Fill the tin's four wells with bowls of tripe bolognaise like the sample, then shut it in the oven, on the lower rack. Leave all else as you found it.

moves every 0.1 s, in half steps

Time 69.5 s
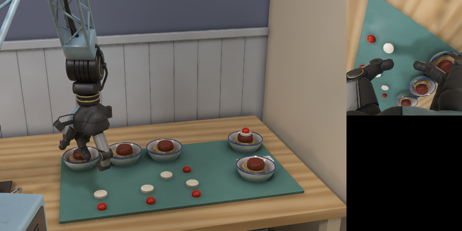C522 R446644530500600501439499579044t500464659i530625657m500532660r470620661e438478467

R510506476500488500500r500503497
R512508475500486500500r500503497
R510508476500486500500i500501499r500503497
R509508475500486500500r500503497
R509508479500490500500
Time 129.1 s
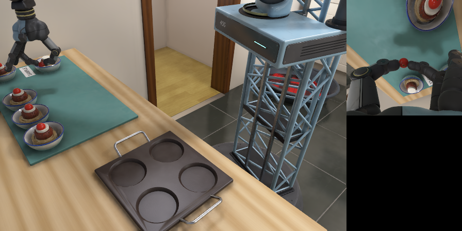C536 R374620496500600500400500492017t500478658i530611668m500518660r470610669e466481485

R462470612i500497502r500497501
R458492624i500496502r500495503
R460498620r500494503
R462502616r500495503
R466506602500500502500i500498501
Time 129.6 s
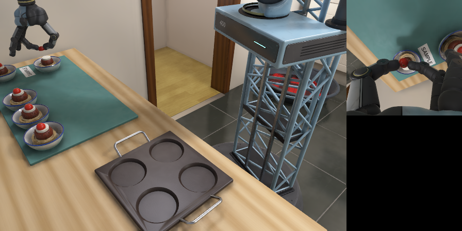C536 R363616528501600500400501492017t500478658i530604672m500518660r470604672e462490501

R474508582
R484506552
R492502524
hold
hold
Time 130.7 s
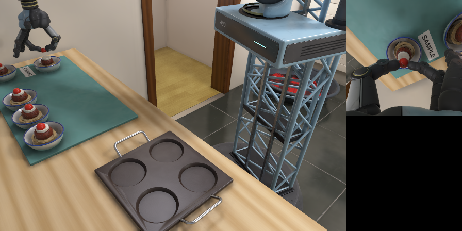C536 R360624537500600500400500492017t500478658i530603672m500518660r470603672e459500508

R498552500
R502528498
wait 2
R500500500
hold
R500500500t500501499m500498499
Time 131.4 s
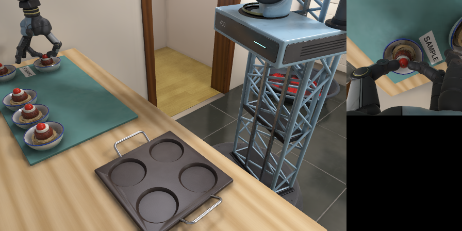C536 R360630537500600500400500492017t500478658i530603672m500518659r470603672e457505509

R500498500t500500501m500499500
Rt500499500m500501500
R500496500t500499500
R500484500t500498500m500502500e502492492
R500460500m500502500
R500444500t500495500i500507496m500506500r500507496
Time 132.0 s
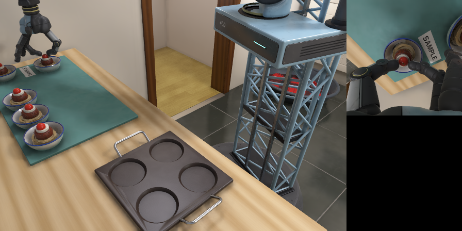C536 R359626537500600500400500492020t500476658i530603672m500519660r470603672e458503508

R502442500t500495500i500514491m500507500r500514491
R502460500i500516489r500516489
R500480500i500513490r500513490
Ri500508493r500509493
Ri500505496m500501500
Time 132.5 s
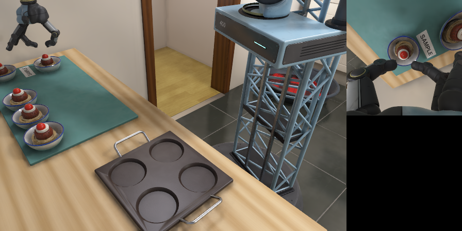C536 R360618537500600500400500492031t500471658i530622659m500526660r470622659e460498507

Rr500503498
Rm500501501
Rt500493508i500495504m500507507r500495504
Rt500473519i500486511m500527518r500488509
Rt500454519i500475516m500548518r500478514
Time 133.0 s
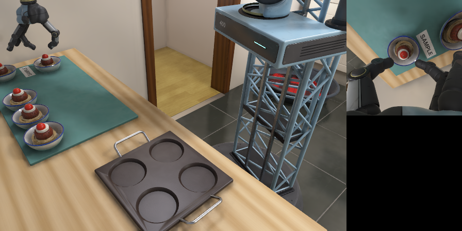C536 R360618537500600500400500492066t500456672i530615665m500545674r470612667e460498507

Rt500447510i500472516m500552509r500476513
Rt500465502r500484507
Rt500480497m500516498
Rt500491498m500506499r500498500
Rt500495498
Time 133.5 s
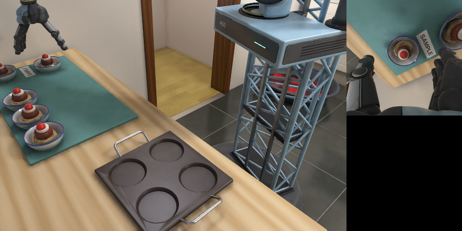C536 R360618537500600500400500492152t500408677i530591678m500590678r470591678e460498507

Rt500500499i500497500m500498500r500498500
R500502502t500505499i500494500m500494500r500495500
R500504502t500508499i500492500m500491500r500492500
R502504502t500509500i500491500m500491500r500490500
Rt500510500i500490500m500490500r500490500
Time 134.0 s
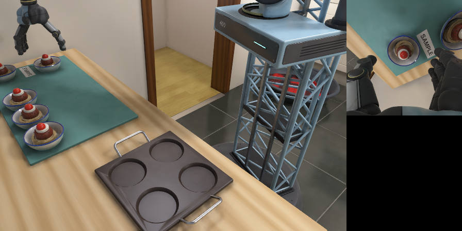C536 R360618537500600500400500492138t500418676i530580678m500579679r470580678e459498507

Rt500502501i500499500m500501500r500501500
Rt500502501i500499500m500499500r500500501
Rt500497499i500498499m500499499r500498499
Rt500502499i500496500r500497499
Rt500504499i500497500m500497499r500497499
Ri500498500r500497500
Rt500501500m500499500r500498500
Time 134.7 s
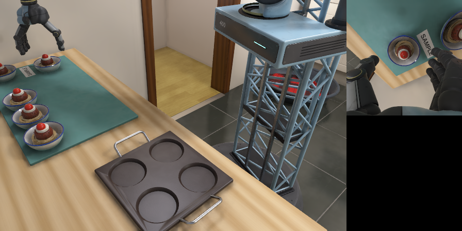C536 R360618537500600500400500492127t500423676i530574678m500574678r470575678e459498507

R500508500t500499500m500499500
R500530500t500501500r500499500
R500552500t500504501i500498501m500497501r500497501
R500566500t500502499i500501500m500500501r500499500
R500562500i500501500
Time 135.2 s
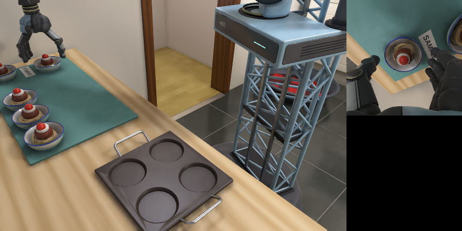C536 R360629537500600500400500492125t500425676i530573678m500573679r470573678e458503508

R502550500i500501500m500501500
R500534502t500499500r500501500
hold
R500504500
hold
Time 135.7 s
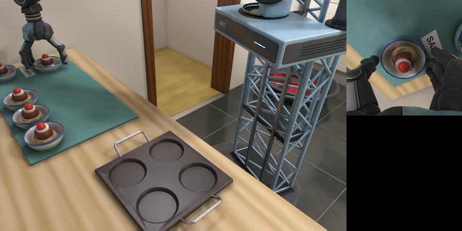C536 R360635537500600500400500492126t500424676i530574678m500573679r470574678e456508509

hold
Rt500502500r500499500
Rt500505500i500496500m500497500r500496500
Rt500505500m500496500r500495500
Rt500504500i500496500r500495500
Rt500503500i500495500m500496500r500495500
Rm500496500r500495500
Rt500502500i500495500m500496500r500495500
Rt500503500i500495500m500496500r500495500
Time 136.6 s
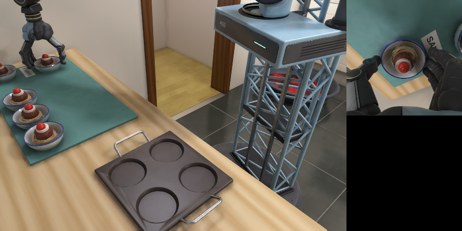C536 R360634537500600500400500492114t500430676i530566678m500567678r470565678e456508508

Rt500504500i500495500m500496500r500495500
Rt500504500i500495500m500496500r500495500
Rt500499500i500495500m500496500r500495500
Ri500495500m500496500r500495500
Ri500495500m500501500r500495500
Ri500495500m500501500r500495500
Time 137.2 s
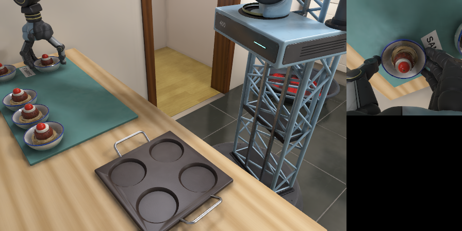C536 R360634537500600500400500492109t500430676i530557678m500563678r470555678e456508508

Ri500495500r500495500
Ri500495500r500499500
Ri500495500
Rt500506500i500499500r500499500
Rt500510500m500499500r500497500
Rt500512501i500498500m500497500r500496500
Rt500512501i500495500m500496500r500494500
R504482496i500494500r500493500
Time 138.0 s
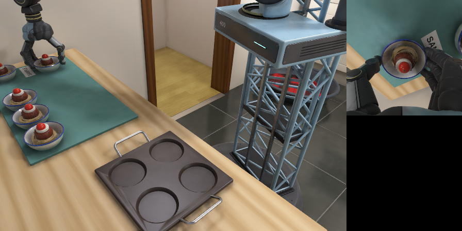C536 R360635537500600500400500492105t500433676i530554678m500562678r470554678e456508508

R510460490
R524440476
R542434458
R564450432500498500500
R586470410500496498500
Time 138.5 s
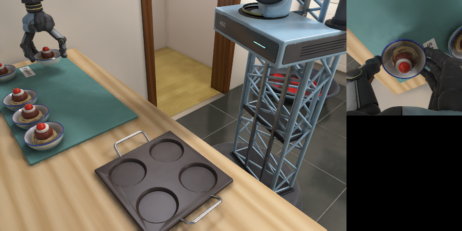C536 R367623529499600500400499492105t500433676i530554678m500562678r470554678e462491503

R600490398
R604494394500498498500
R604496392500498498500
R606496392500496498500
R604496392500496498500
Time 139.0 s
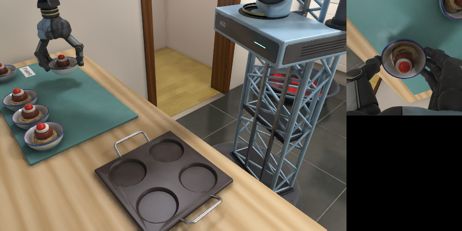C536 R391622506499600500401499490105t500433676i530554678m500562678r470554678e474470489

R606496394
R604496392500496498500
R604496392
R604496392498496498500
R606496394
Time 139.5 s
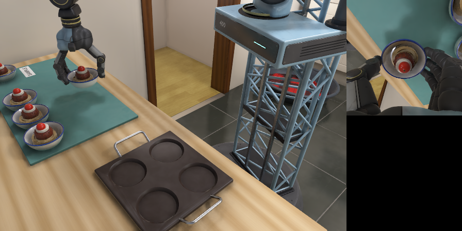C536 R420621477499600500401499486105t500433676i530554678m500562678r470554678e486457474

R606496394500498498500
R604496394500496498500
R604496392e550472430
R604496394500496498500
R604496394
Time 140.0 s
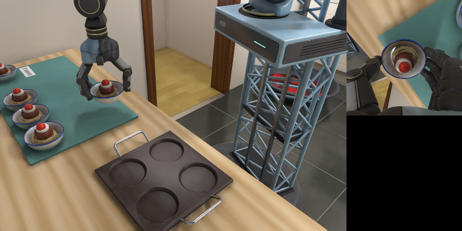C536 R446621450499600500401499484105t500433676i530554678m500562678r470554678e499448458

R604498394500496498500
R604498396
R604498396
R606500394500498498500
R604502396500496500500
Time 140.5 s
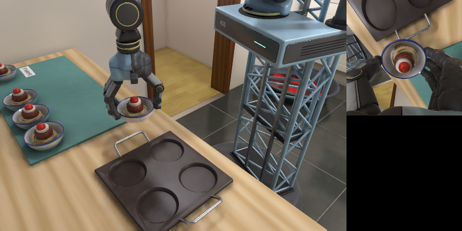C536 R473621424500600500402500482105t500433676i530554678m500562678r470554678e514445441

R596506404
R584508414
R568510430498498498500
R554508446498496498500
R534506468
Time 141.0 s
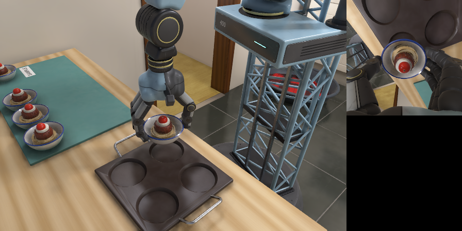C536 R493623404500600500402500480105t500433676i530554678m500562678r470554678e527446427

hold
hold
hold
hold
R492526496
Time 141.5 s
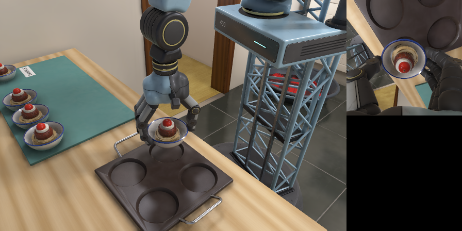C536 R494624402500600500402500479105t500433676i530554678m500562678r470554678e527446426

R486554494
R488566496
R496552498
R500526502
hold
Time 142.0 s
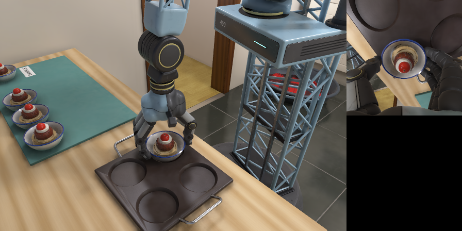C536 R493636401500600500402500479105t500433676i530554678m500562678r470554678e518455420

R500498500
hold
hold
Rt500505500i500497500m500498500r500497500
Rt500500501i500499500m500500501r500500501
R500496500t500499500i500501500m500501500r500501500
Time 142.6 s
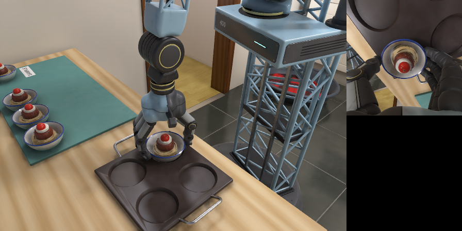C536 R493636401500600500402500479106t500432676i530554678m500562678r470555678e518455420

R500490500m500501500
R496466502t500499500i500501500m500501500r500501500
R488438506i500502500m500502500r500501500
R464418518t500496500i500506500m500505500r500506500
R434418532t500495500i500512500m500508500r500512500
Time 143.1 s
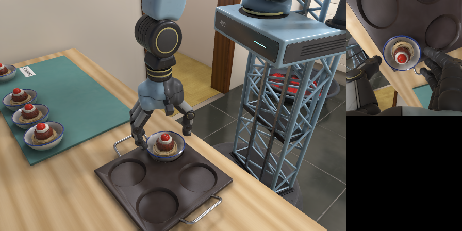C536 R490625403500600499402500479112t500430676i530557678m500565678r470557678e523448426

R400444548t500493500i500515500m500510500r500514500
R382474558t500493500i500513500m500509500r500512500
R372494562t500497500
R370498562m500501500
R372498562t500501500
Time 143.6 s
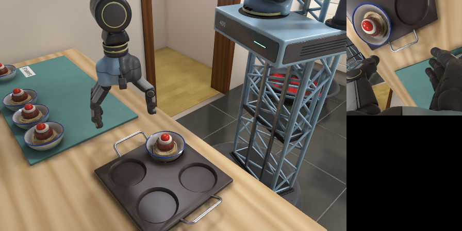C536 R461618416501600500402500479128t500424676i530573679m500576679r470573679e512447439

R372498562m500498500
R372498562
R374498562
R374498562
R372498562e442540528
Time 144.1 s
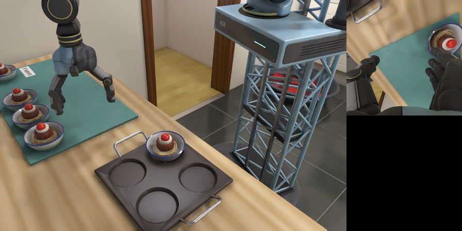C536 R429617431501600500402501479126t500424676i530573679m500574679r470573679e496455448

R372498562
R374498562
R374498562
R372498562
R372500562
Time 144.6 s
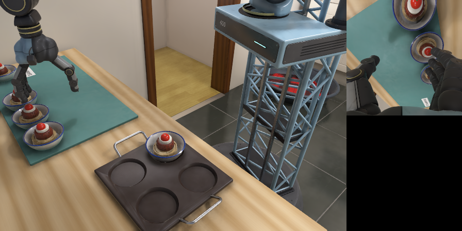C536 R397617447501600500402501479126t500424676i530573679m500574679r470573679e480468456

R374502562
R376504560
R384506556
R402508548
R426508536
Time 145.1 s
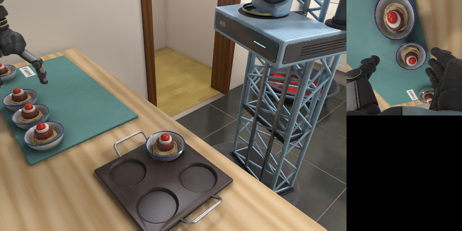C536 R367618461501600500402501479126t500424676i530573679m500574679r470573679e465487465

R460504518
R486500506
hold
R502500500
hold
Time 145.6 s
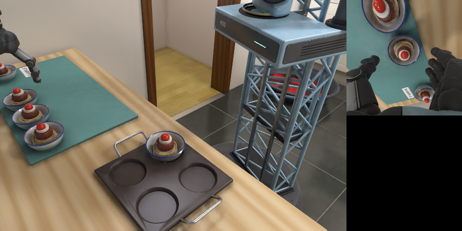C536 R362618463500600500402500479126t500424676i530573679m500574679r470573679e462491467

hold
R500522498
R500546498
R500566500
R498564500
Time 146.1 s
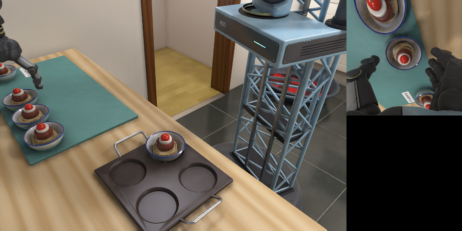C536 R362624463500600500402500479126t500424676i530573679m500574679r470573679e460496467

R502554500
R500540500
R500520500
hold
hold
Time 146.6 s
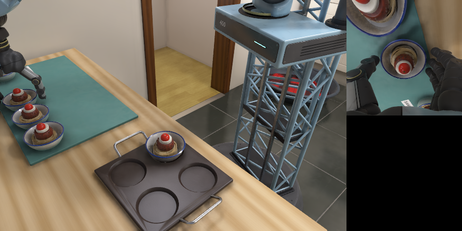C536 R362635463500600500402500479126t500424676i530573679m500574679r470573679e458501467

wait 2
Rt500503500i500498500m500498500r500498500
Rt500505500i500496500m500497500r500496500
Rm500497500
Ri500496500m500496500r500496500
Rt500502500i500496500r500496500
Rt500502500i500496500m500496500r500496500
Rt500503500i500496500m500496500r500496500
Rt500503500i500496500m500496500r500496500
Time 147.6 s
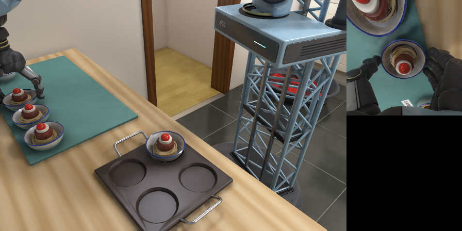C536 R362634463500600500402500479113t500430676i530565678m500567678r470565678e458501467

Rt500498500i500496500m500496500r500496500
Rt500498500i500496500m500496500r500496500
Ri500496500m500496500r500496500
Ri500496500m500496500r500496500
Ri500496500m500501500r500496500
Ri500496500r500496500
Ri500495500r500496500
Ri500495500r500495500
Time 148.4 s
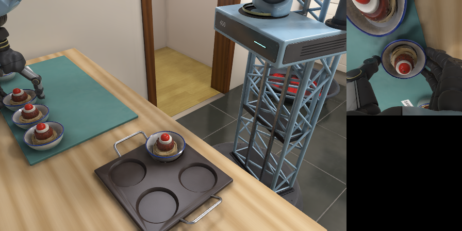C536 R362634463500600500402500479112t500428676i530556678m500564678r470556678e458501467

Ri500495500r500495500
Ri500495500r500500499
Rt500507500i500500499r500500499
Rt500511501i500500499m500499500r500499500
Rt500513501i500498500m500497500r500497501
Ri500494500m500496500r500495500
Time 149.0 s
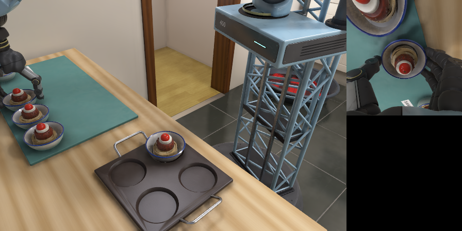C536 R362635463500600500402500479108t500432676i530555678m500564678r470555678e458501467

R502488500i500493500r500493500
R504468498
R508440496r500494500
R512418492
R532412482
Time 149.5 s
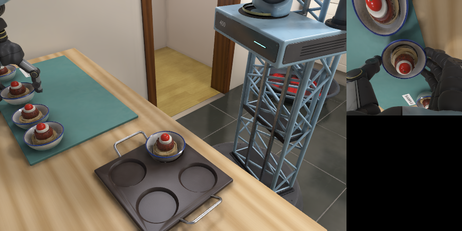C536 R364625463500600500402500479107t500432676i530555678m500563678r470555678e461494467

R562420464500498500500
R592442444500496500500
R612470432500494498500
R622490428500494498500
R626498428500494498500
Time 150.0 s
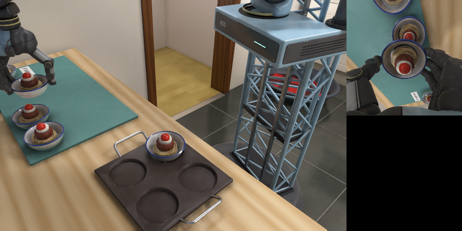C536 R386613449499600500403499476107t500432676i530554678m500563678r470555678e476471460

R626496428500494498500e564438454
R624496428500494498500e564446454
R624496428502494498500e564450458
R624496428502492498500e564454464
R624494428500492498500e564458464
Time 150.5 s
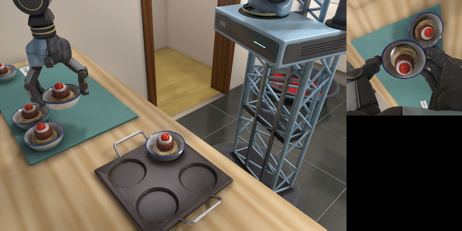C536 R417613432499600500405499470107t500432676i530554678m500563678r470555678e493457450

R624496426500494498500e564460464
R624496426500494498500e564464464
R626496428500494498500
R624496428500494498500
R624496428500494498500
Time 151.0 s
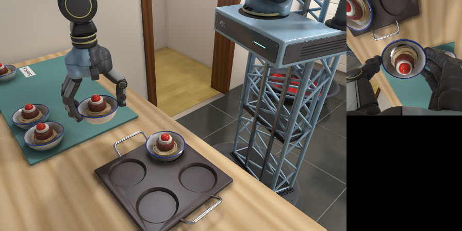C536 R449612414499600500406499465107t500432676i530554678m500563678r470555678e510448441

R624496428500494498500
R624496428500494498500
R624496430500494500500
R624498428500494500500
R624500428500494498500
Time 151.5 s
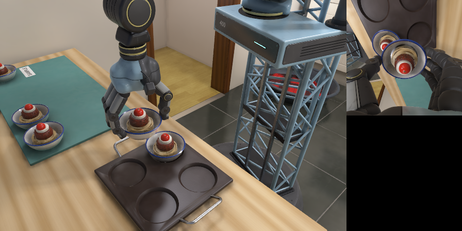C536 R480612396499600500408499461107t500432676i530554678m500563678r470555678e527443432

R622502430500492498500
R614506434
R604508440500494500500
R586510450500494498500
R568510460
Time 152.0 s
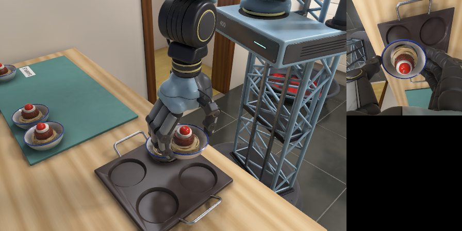C536 R508614380499600500410500456107t500432676i530554678m500563678r470555678e542443422

R544508474
R522502488
hold
hold
hold
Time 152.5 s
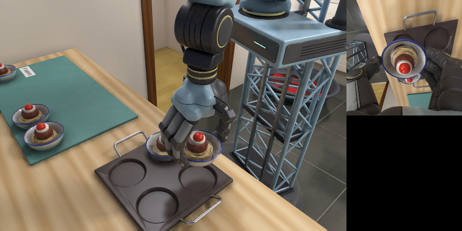C536 R513615376500600500411500455107t500432676i530554678m500563678r470555678e544443420

R502528498
R500556496
R500582494
R498584494
R502570500
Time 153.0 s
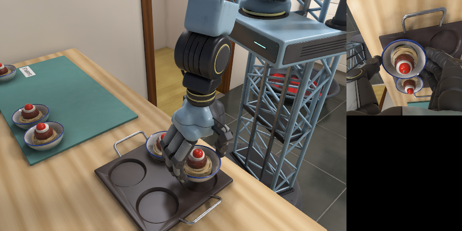C536 R513627375500600500411501455107t500432676i530554678m500563678r470555678e538453411

R502548500
R500524500
hold
hold
Rt500507500i500496500m500498500r500496499
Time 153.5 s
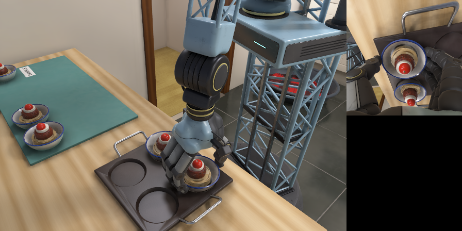C536 R514636375500600500411500455107t500432676i530554678m500563678r470554678e535458406

Rt500502500i500499500m500499500r500499500
R500496500t500499500i500501500m500501500r500501500
R500490502
R498464502t500499500i500501500m500501500r500501500
R490438506i500501500m500502500r500501500
R462418518t500497500i500503500m500504500r500504500
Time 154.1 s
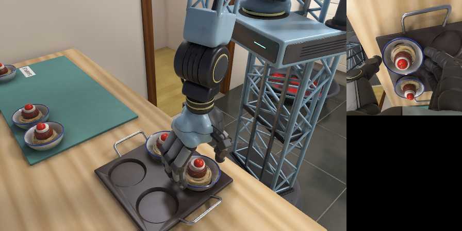C536 R513632375500600500411500455110t500431676i530555678m500564678r470556678e538453411

R432420534t500495500i500509500m500507500r500509500
R398444550t500494500i500514500m500509500r500514500
R382474558t500493500i500515500m500510500r500514500
R372494562t500496500m500506500
R370498562t500499500m500502500
